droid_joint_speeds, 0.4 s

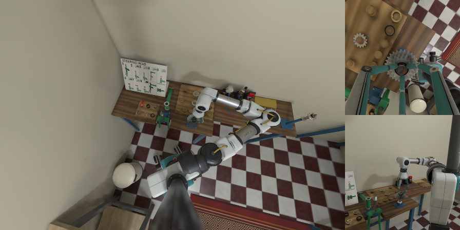R joints 91 90 -83 135 -88 92 82, 310 -317 893, 0 0 -100, -80 60 0, 32, tips 0 -23 199, 18 10 199, -20 11 199. Torso joints 284. Base. Camera 106 -33 1783, 33 -14 -93, -41 -91 0

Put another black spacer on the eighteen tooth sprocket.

[0.00, 0.00, 0.00, 0.00, 0.01, 0.01, 0.00, 0.74, 0.000, -0.015, 0.002, 0.027, 0.013, 0.002, -0.020, 0.011, 0.004, 0.000, 0.000, 0.000, 0.000]
